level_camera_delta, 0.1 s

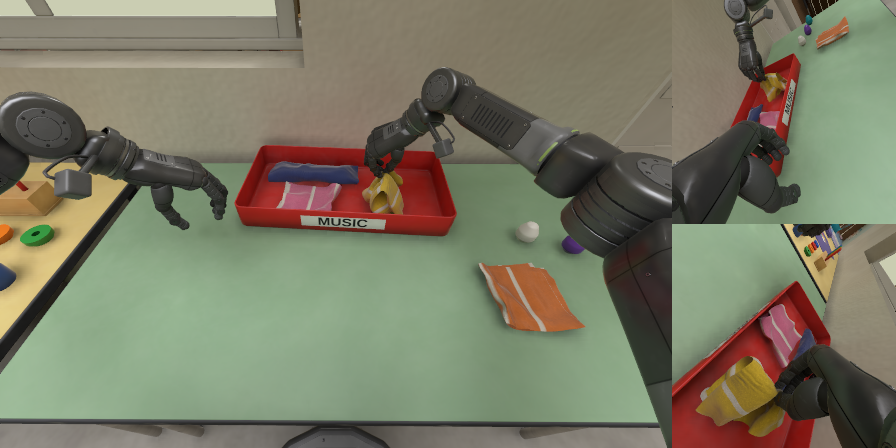R 113 397 535, 11 95 28, -99 10 3, 0, tips 14 42 124, 21 55 125, 4 54 124, -12 50 122, -28 52 109. L -242 351 339, 0 100 0, -87 0 -50, 42, tips 14 -19 124, 21 -75 125, 4 -75 126, -12 -76 122, -28 -78 109. Base. Head 0 40. Camera 513, 0 74 68, 100 0 0

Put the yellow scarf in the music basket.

R493506500501497499501t501504499i500496499r500500500l500500500 L500500500500500500501t500500500i500500500m500500500r500500500l500500500 B500500500
